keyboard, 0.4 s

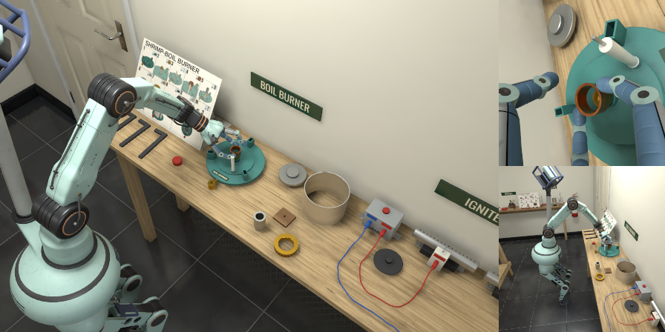R -50 1237 1129, 75 64 -14, -64 77 8, 49, tips 0 -39 147, 23 15 148, -29 12 148. Base. Camera 1330, 0 76 64, 100 0 0

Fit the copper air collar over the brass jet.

> f10 x15
